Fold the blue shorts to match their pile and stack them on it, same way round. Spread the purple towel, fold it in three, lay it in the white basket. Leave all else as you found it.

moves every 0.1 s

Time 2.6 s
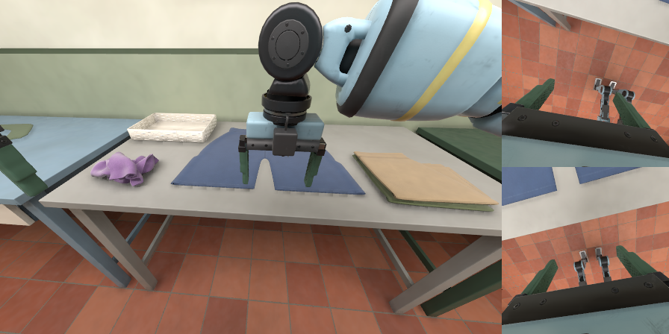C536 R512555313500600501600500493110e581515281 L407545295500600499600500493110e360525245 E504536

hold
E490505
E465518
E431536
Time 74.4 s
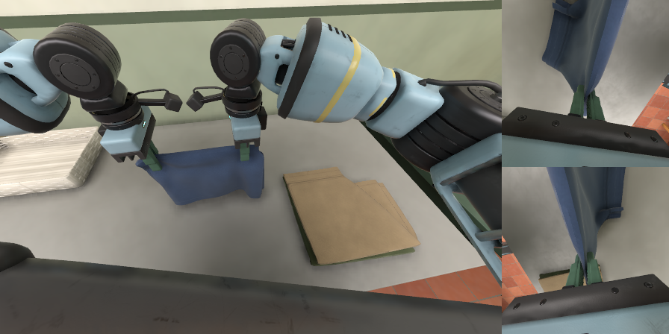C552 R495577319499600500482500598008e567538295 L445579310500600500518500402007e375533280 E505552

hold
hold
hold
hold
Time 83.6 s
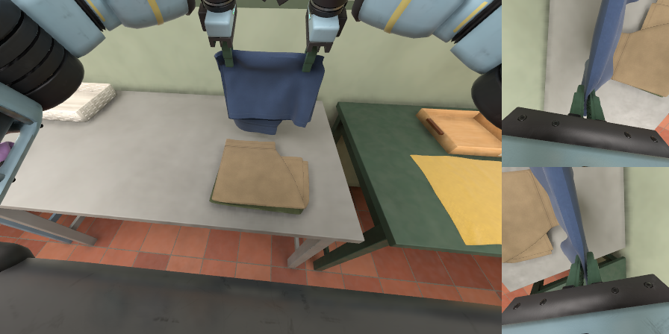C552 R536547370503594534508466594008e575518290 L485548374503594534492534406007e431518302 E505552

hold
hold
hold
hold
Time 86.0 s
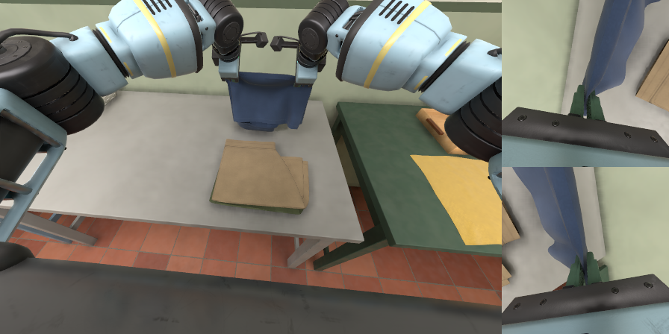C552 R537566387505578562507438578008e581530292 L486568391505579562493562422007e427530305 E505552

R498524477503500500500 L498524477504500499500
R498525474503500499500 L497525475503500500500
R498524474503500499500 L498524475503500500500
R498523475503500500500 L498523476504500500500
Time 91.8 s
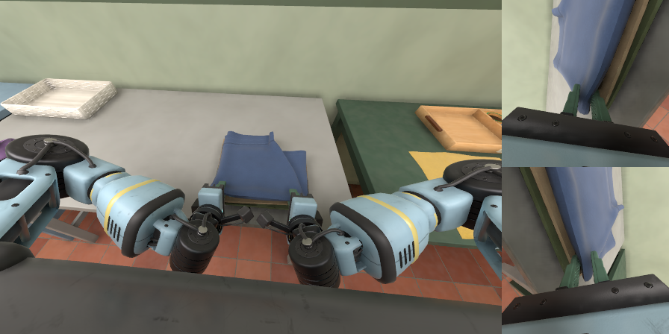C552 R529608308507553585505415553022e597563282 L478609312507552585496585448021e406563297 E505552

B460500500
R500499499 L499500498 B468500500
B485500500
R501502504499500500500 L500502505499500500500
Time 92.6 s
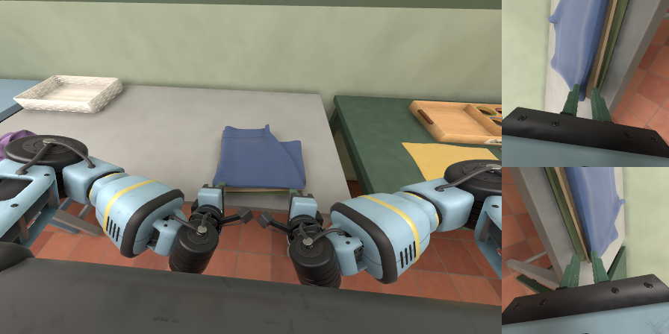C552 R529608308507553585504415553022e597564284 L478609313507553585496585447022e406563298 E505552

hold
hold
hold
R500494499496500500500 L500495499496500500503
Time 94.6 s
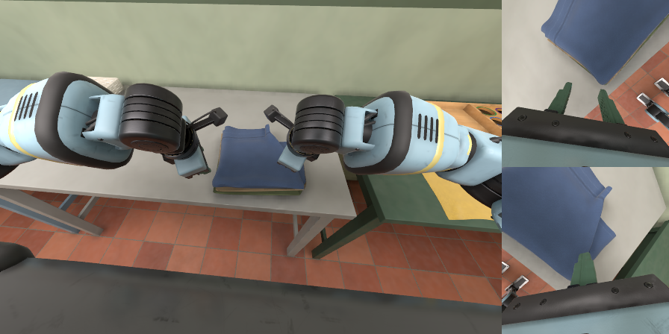C552 R527588332505586552552454572000e599552285 L467586320503591542539537416050e390546293 E505552

R495497527498513509500 L485487507494486494500
R494499525499513508500 L486487506494486495500
R494500523499512507500 L486487505495486495503
R493501523499512506500 L485487505495486495500
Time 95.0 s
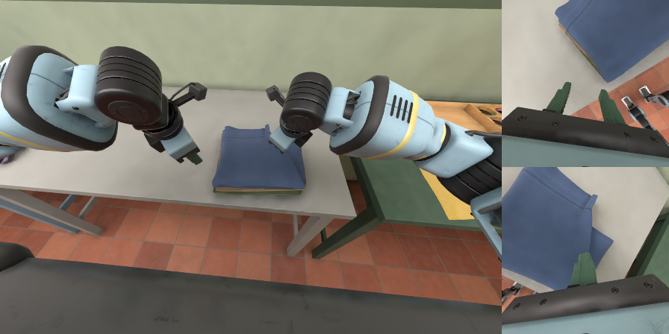C552 R524587342504587548570463561000e593553288 L461580323503594535559526424053e386544290 E505552

R493502522499512506500 L484486504495486496500
R492503521499512507500 L484487504495486496500
R492503521499512507500e484500506 L485487504495486496504
R491504521499512506500 L484488504495486497500
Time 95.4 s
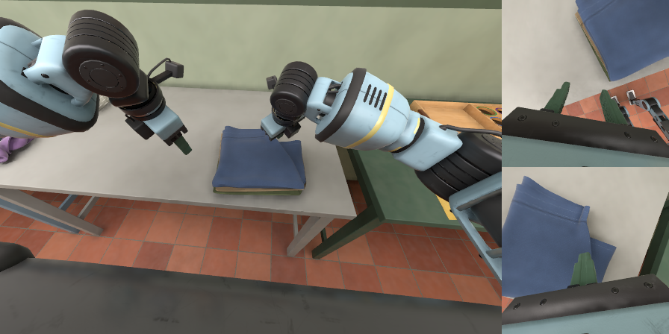C552 R521588352504589546583472547000e586554290 L454574325502596528575517436057e382542287 E505552

R491505520499512506500 L483488503496486497500
R490506519499512506500 L483488503496486497500
R490507519499512506500 L483489503496486497500e494492494
R490507518499511505500 L484489503495487497500
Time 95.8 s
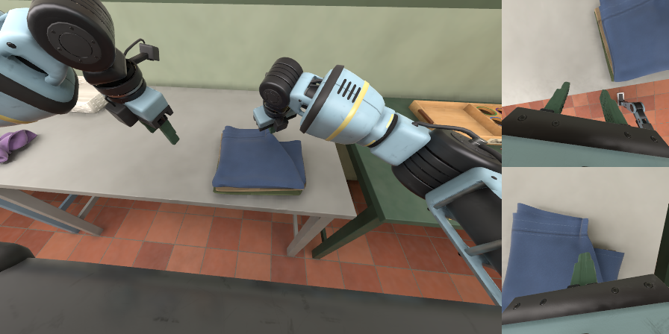C552 R516591360504590543593480532000e577555293 L447569326501598522588510453057e379540285 E505552

R490508517499510505500 L484490503495487497503
R489509516499510505500 L484491502496487498500e493491493
R490509515499510505500 L485491501496488498500e494487493
R490509514499510505500 L485491501496488498500e494489493
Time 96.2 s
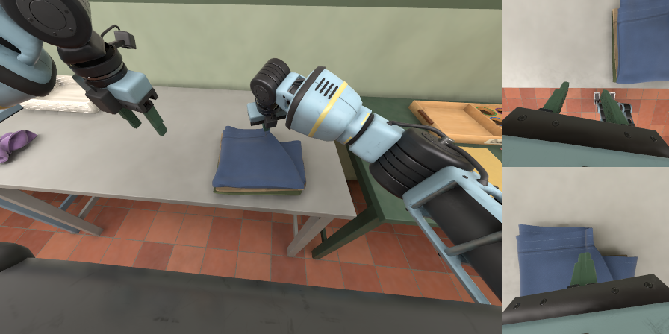C552 R512595367504591540598488517000e568556294 L440565327501599515595504470060e377536282 E505552

R490510513499510504500 L486492501497489499500
R490509512499509504500 L486492501497490499500e496493495
R491510511499508504500 L486493501497490499500e495492494
R492509510499507504500 L488494501497490499500e496493493
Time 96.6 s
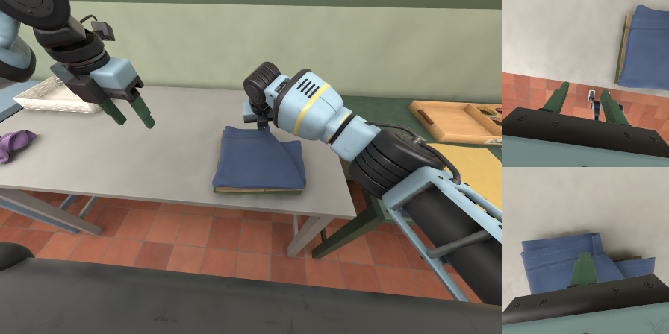C552 R508599372504592538600494506000e558556294 L434562328500599511599502484060e375533280 E505552

R493508509499506503500 L490495500497492499500
R496505506 L494496500498495499500
L498499500
hold
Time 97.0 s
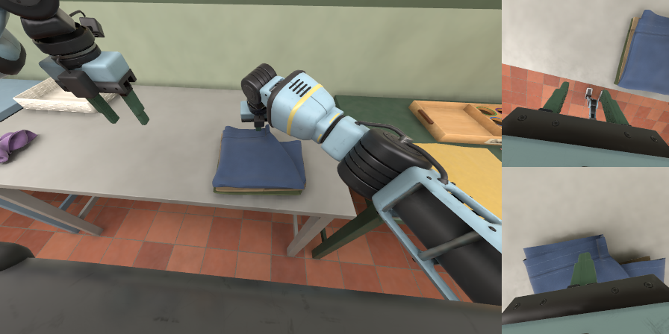C552 R506601374503593537600497500000e553556294 L432560328501600508600500492060e374532278 E505552

hold
R500505503
R500511506
R502513507
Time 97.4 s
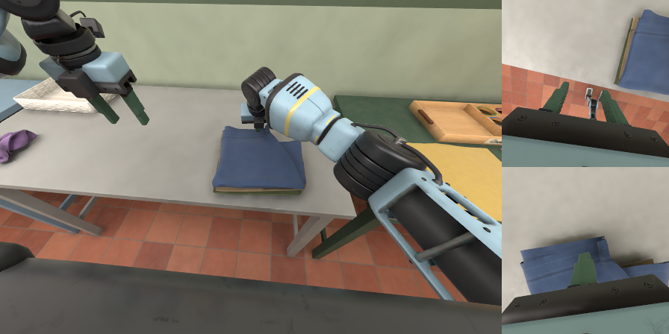C552 R506604376503593537600496500000e551556294 L432561328501600508600500492060e374532278 E505552

R504512507500501500500
R505510505
R507507503
R513505502
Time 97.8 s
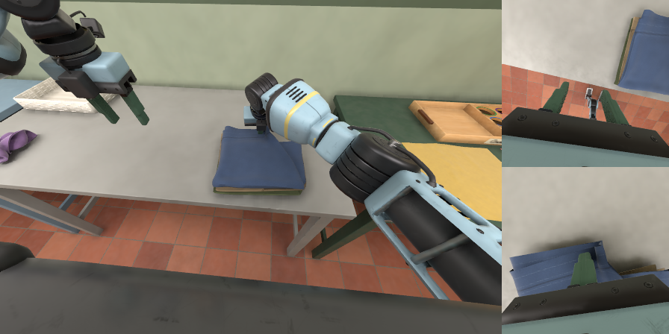C552 R509608378503593537600497500000e549558293 L432561328501600508600500492060e374532278 E505552

R516503501
R517502500
R516501499
R510501499
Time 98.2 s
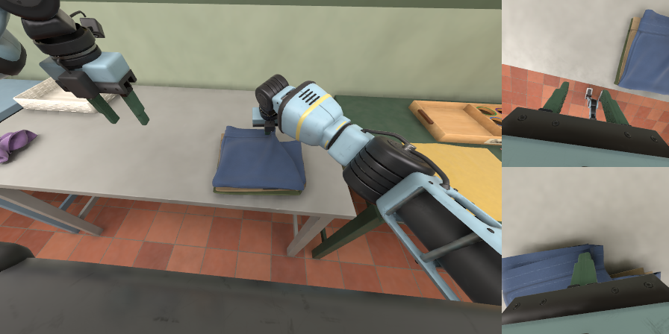C552 R516609378503593537600497500000e557560293 L432561328501600508600500492060e374532278 E505552

hold
hold
hold
R500502500
R500504500
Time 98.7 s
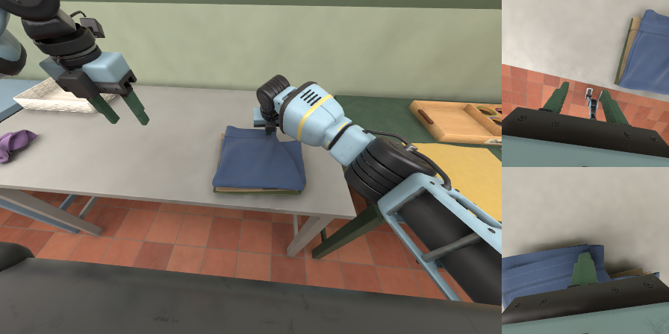C552 R516609378503593537600497500000e557560293 L432561328501600508600500492060e374532279 E505552

R500506500
R501507500
R500500500
hold
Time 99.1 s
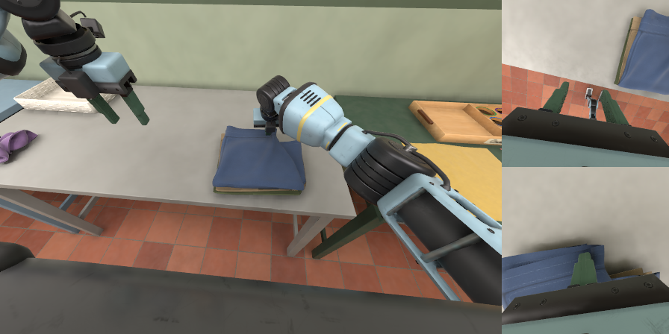C552 R516609378503593537600497499000e557560294 L432561328501600508600500492060e374532279 E505552

hold
hold
hold
hold
R500492500
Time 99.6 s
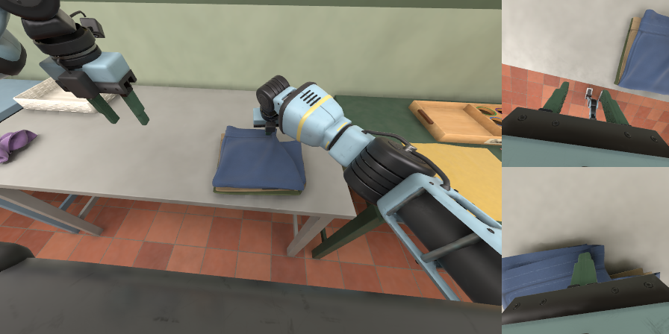C552 R516609378503593537600497500000e557560293 L432561328501600508600500492060e374532278 E505552

R500482499
R501477497
R502478495
R503478493
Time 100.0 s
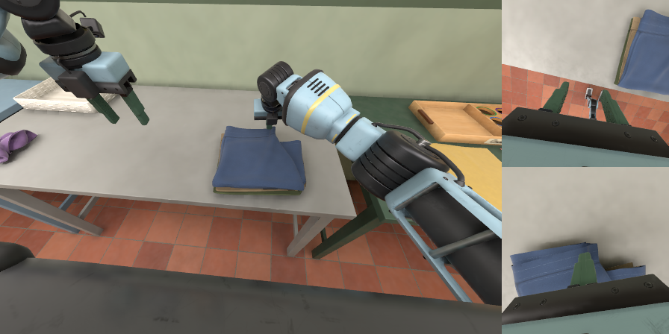C552 R516601377503593537600497500000e560557294 L432560328501600508600500492060e374532278 E505552

R503481492
R502489495
R501496499
hold
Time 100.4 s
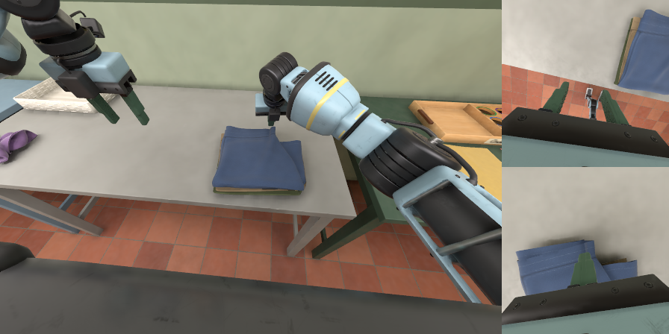C552 R517595374503593537600497500000e563556294 L432561328501600508600500492060e374532278 E505552

hold
R507492493499500500510
R514483486497500500514
R519478481496500501500
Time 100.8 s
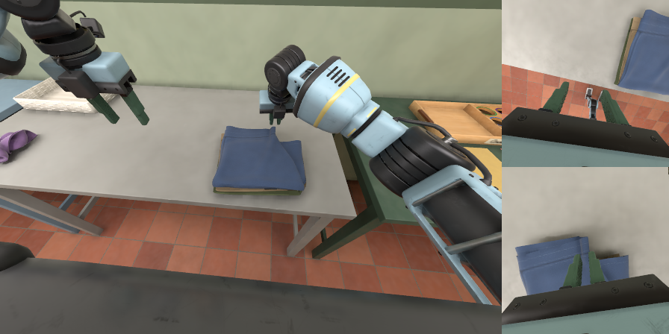C552 R521590370503594535600497500014e567555294 L432561328501600508600500492060e374532278 E505552

R520477478496500501508e528493498
R523476475495500500500e530491496
R525475473494500500508
R526475470494500501500
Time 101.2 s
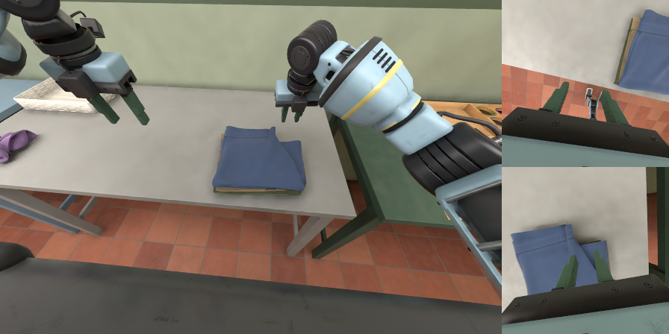C552 R530581361503596529600497500030e580552292 L432561328501600508600500492060e374532278 E505552

R527477468494500501508e534489491
R529478466494500500500e537480489
R529479465494500500508e540473485
R529481463494501501500e541469481
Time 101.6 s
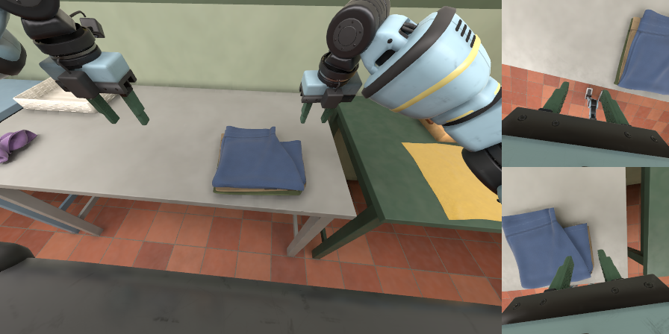C552 R543570344502598521600498500046e596545287 L432560328501600508600500492060e374532278 E505552

R529483463494503501506e539471478
R528484463494503501500e534473477
R527486464495503501505e531479476
R525487466495503501500e528484476
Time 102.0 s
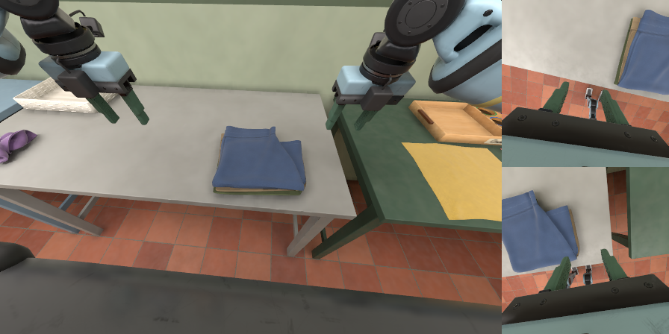C552 R555564329501599514600500496057e612534277 L432560328501600508600500492060e374532278 E505552

R523490468495503500503e525486477
R520492472496503500500e519489479
R517494476497502501500
R510497486498501501500
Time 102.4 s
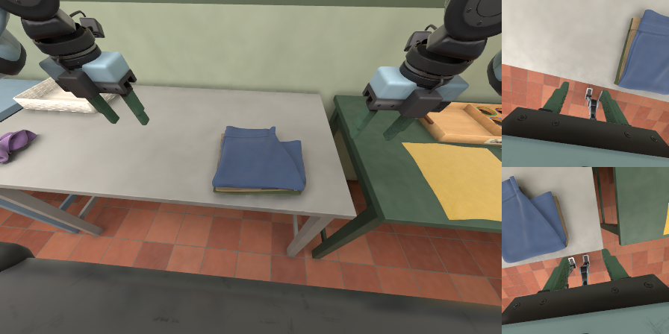C552 R563560317500600510600501492060e621530268 L432560328501600508600500492060e374532279 E505552

R504499496499501500500
R500500500
hold
hold
B500501500
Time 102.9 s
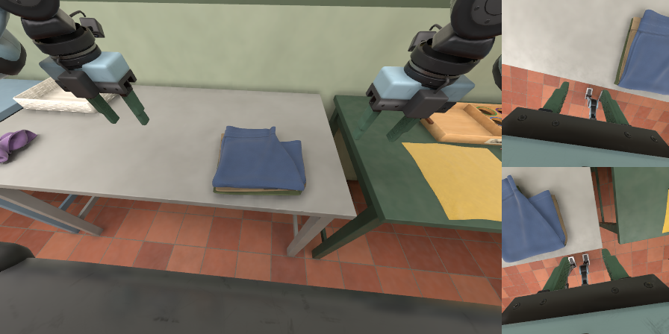C552 R564560317501600509600500492060e622529267 L432560328501600508600500492060e374532278 E505552

B500502500
B500504500
B501506500
B501508500
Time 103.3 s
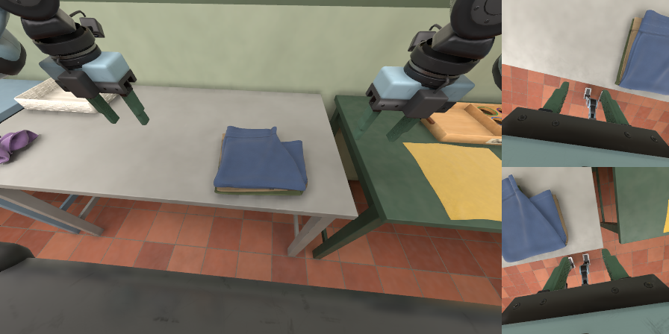C552 R563560317501600509600500492060e621529268 L432560328501600508600500492060e374532279 E505552

B501510500
B501511500
B501512500
B501514500
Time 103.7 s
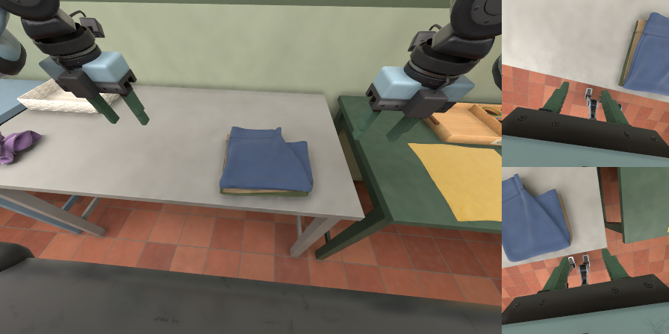C552 R564560317501600509600500492060e621529268 L432560328501600508600500492060e374532278 E505552

B502516500
B502518500
B502519500
B502521500
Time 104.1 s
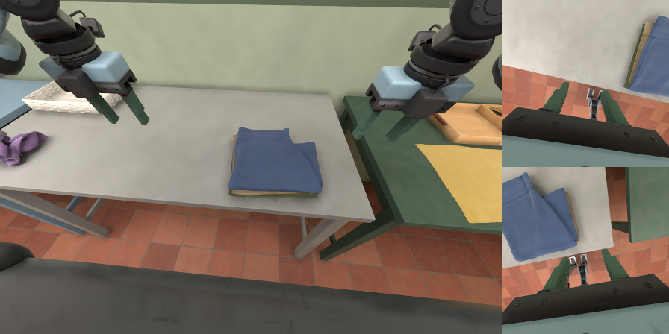C552 R564560317501600509600500492060e622529267 L432560328501600508600500492060e374532278 E505552

B502522500
B502523500
B503525500
B503527500
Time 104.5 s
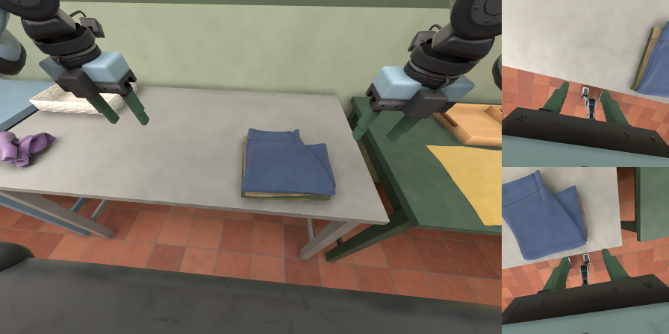C552 R564560317501600509600500492060e620529268 L432560328501600508600500492060e372532279 E505552

B503528500
B503529500
B503530500
B503531500
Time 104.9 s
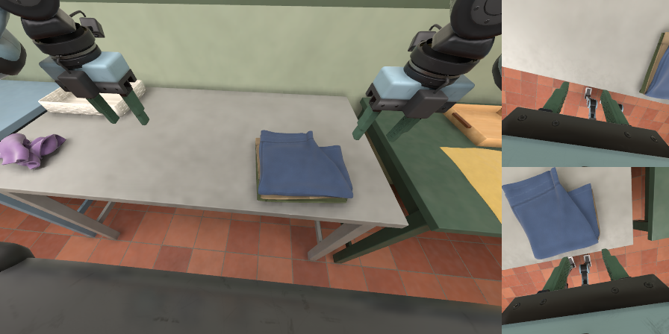C552 R563560317501600509600500492060e621529268 L432560328501600508600500492060e374532278 E505552

B503532500
B503533500
B503534500
B503535500
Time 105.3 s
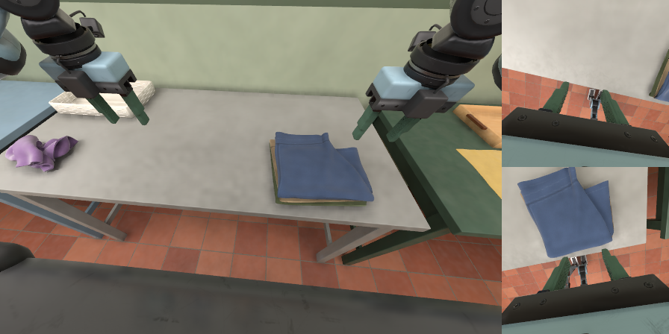C552 R564560317501600509600500492060e621529268 L432560328501600508600500492060e374532278 E505552

B504536500
B504537500
B504538500
B504538500
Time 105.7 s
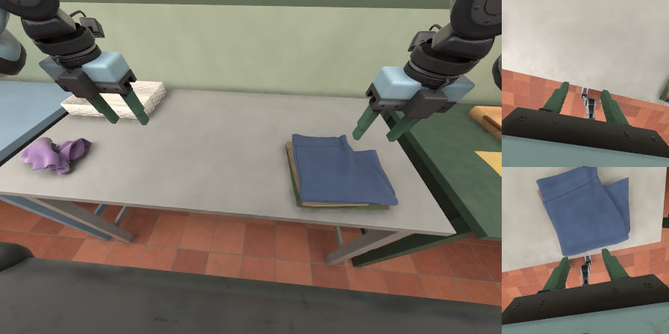C552 R563560317501600509600500492060e621529267 L432560328501600508600500492060e374532278 E505552

B504539500
B504539499
B504540499
B503540500
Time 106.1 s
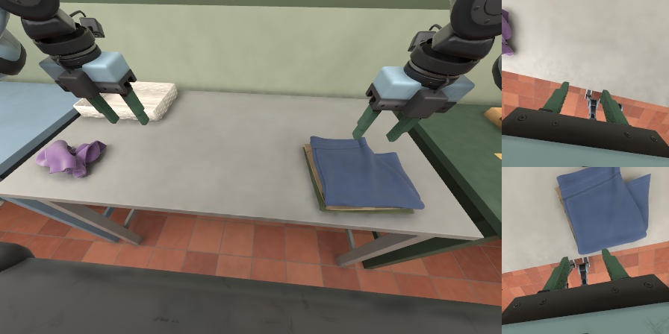C552 R564560317501600509600500492060e621529268 L432560328501600508600500492060e374532278 E505552

B503540500
B504541500
B504541500
B504541500
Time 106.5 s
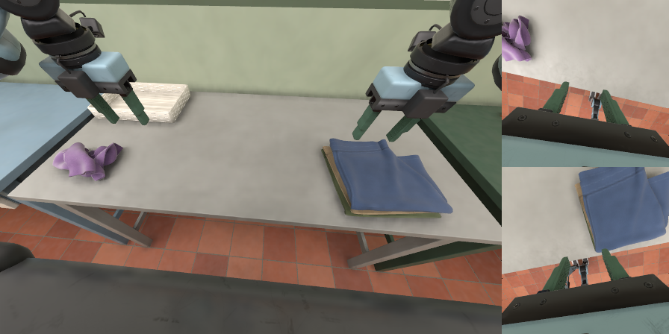C552 R563560317501600509600500492060e619529268 L432560328501600508600500492060e371532279 E505552

B504541500
B504541500
B504540500
B504540500
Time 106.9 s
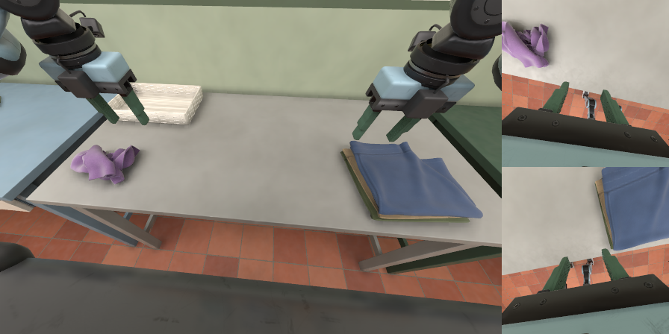C552 R564560317501600509600500492060e622529268 L432560328501600508600500492060e374532278 E505552

B504540500
B504540500
B504540500
B504539500
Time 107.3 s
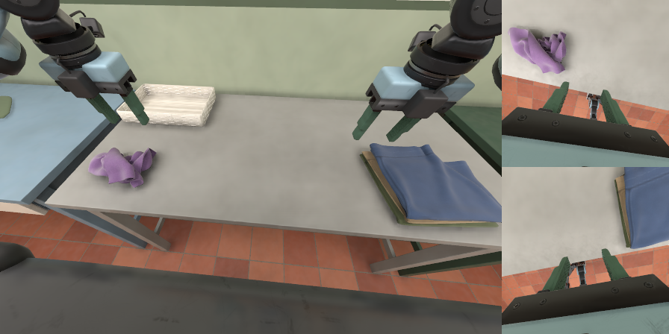C552 R564560317501600509600500492060e621529268 L432560328501600508600500492060e374532278 E505552

B504538500
B504537500
B504537500
B503536500
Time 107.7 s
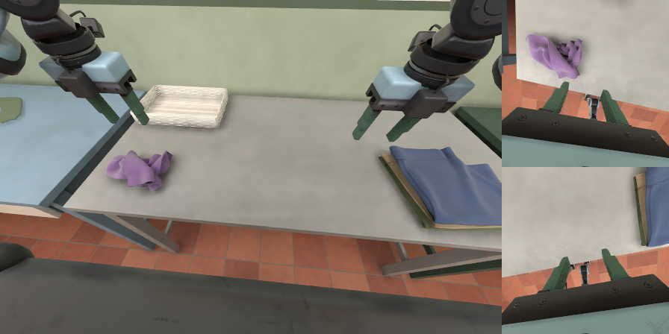C552 R564560317501600509600500492060e621529268 L432560328501600508600500492060e374532278 E505552

B503535500
B503534500
B504534500
B503532500
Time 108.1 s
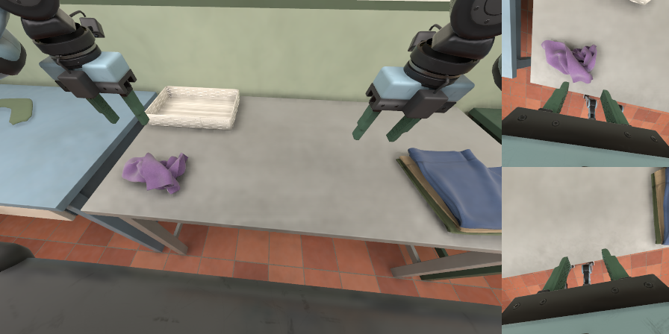C552 R563560317501600509600500492060e621529268 L432560328501600508600500492060e374532279 E505552

B503531500
B503530500
B503529500
B503528500
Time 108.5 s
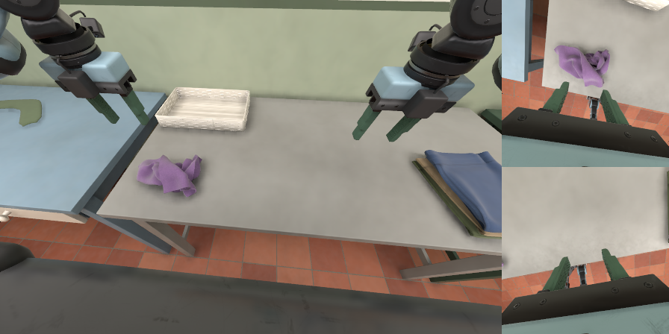C552 R564560317501600509600500492060e621529268 L432560328501600508600500492060e374532278 E505552

B503526500
B502525500
B502523500
B502522500
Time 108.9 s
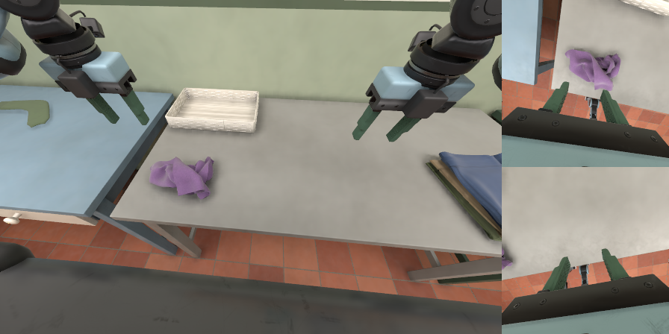C552 R564560317501600509600500492060e620529268 L432560328501600508600500492060e373532279 E505552

B502521500
B502519500
B502517500
B502516500
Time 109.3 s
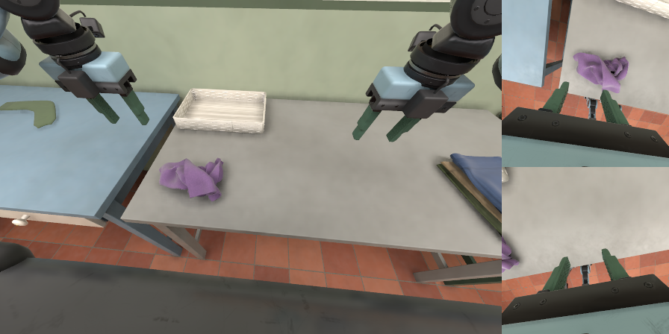C552 R564560317501600509600500492060e621529268 L432561328501600508600500492060e373532279 E505552

B501515500
B501513500
B501511500
B501509500
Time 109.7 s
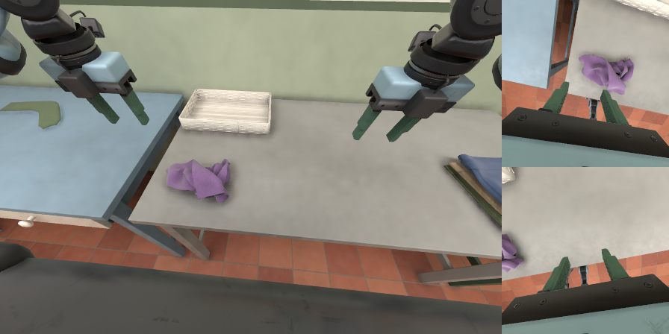C552 R564560317501600509600500492060e622529268 L432560328501600508600500492060e374532279 E505552

B501507500
B501506500
B500504500
B500503500
